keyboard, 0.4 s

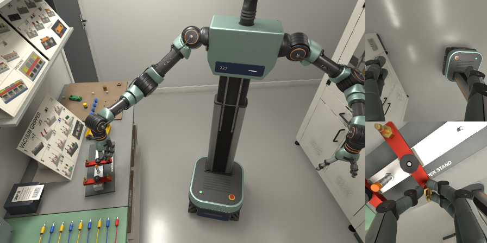R -369 940 788, 0 100 5, 29 -4 95, 5, tips 0 -12 146, 12 9 147, -12 11 146. L 721 908 685, 0 100 0, -98 0 19, 126, tips 0 75 145, 12 -74 147, -12 -74 147. Base. Camera 1046, 1 66 75, 100 -1 0

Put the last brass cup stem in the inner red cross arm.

R> f4 s1 x5
